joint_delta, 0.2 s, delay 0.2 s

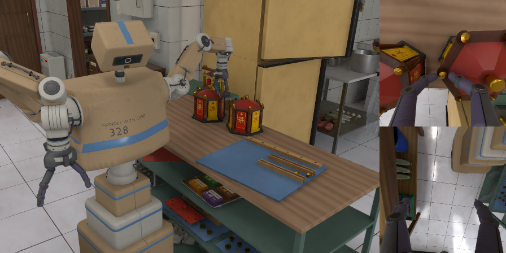R joints -5 139 19 129 -58 38 63, 290 -372 190, 0 0 -100, 0 100 0, 126, tips 0 -74 146, 0 74 147. L joints 37 132 -97 58 -59 57 28, -118 743 165, 0 0 -100, -100 3 0, 21, tips 0 19 146, 0 -18 147. Torso joints 375. Base. Camera 1220 -751 790, -67 63 -38, 68 73 1

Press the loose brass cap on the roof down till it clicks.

R500500500500500500501500 L511495496501502490503501t500500501i500500499 B500500500
